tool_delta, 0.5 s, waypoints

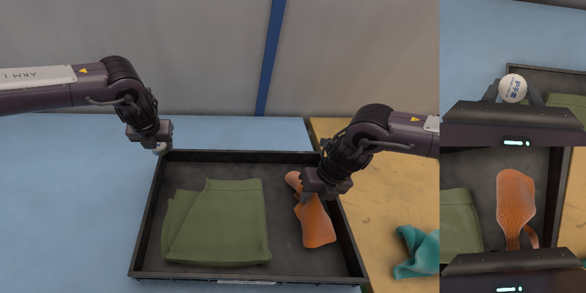R 254 562 292, -10 100 0, 100 10 0, 24. L -183 495 436, -1 95 32, 100 1 0, 54. Base. Head 0 49. Camera 646, 0 76 66, 100 0 0

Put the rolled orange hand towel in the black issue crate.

R500508516493501500499 L500500500500500500497 B500500500
